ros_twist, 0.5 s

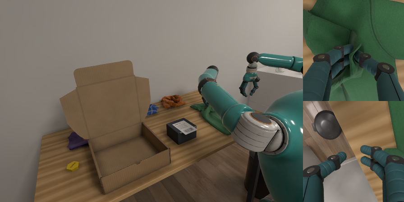R 469 -329 903, 0 1 -100, 39 92 1, 25, tips 0 -22 145, 12 20 147, -12 21 147. L 613 -122 845, 11 -4 -99, -39 -92 0, 0, tips 0 8 147, 12 -8 148, -12 -7 148. Base. Camera -165 726 1362, 82 -42 -39, -49 -87 -9

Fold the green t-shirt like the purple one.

right_twist: {linear: {x: 0.113, y: 0.029, z: -0.013}, angular: {x: 0.00, y: -0.01, z: -0.11}}
right_gripper: {position: 0.025}
right_thumb: {thumb_x: 0.000, thumb_y: 0.000, thumb_z: 0.000}
right_index: {index_x: 0.000, index_y: 0.000, index_z: 0.000}
right_middle: {middle_x: 0.000, middle_y: 0.000, middle_z: 0.000}
left_twist: {linear: {x: 0.012, y: 0.072, z: 0.054}, angular: {x: 0.02, y: 0.05, z: 0.19}}
left_gripper: {position: 0.000}
left_thumb: {thumb_x: 0.000, thumb_y: 0.000, thumb_z: 0.000}
left_index: {index_x: 0.000, index_y: 0.000, index_z: 0.000}
left_middle: {middle_x: 0.000, middle_y: 0.000, middle_z: 0.000}
cmd_vel: {linear: {x: 0.000, y: 0.000}, angular: {z: 0.000}}
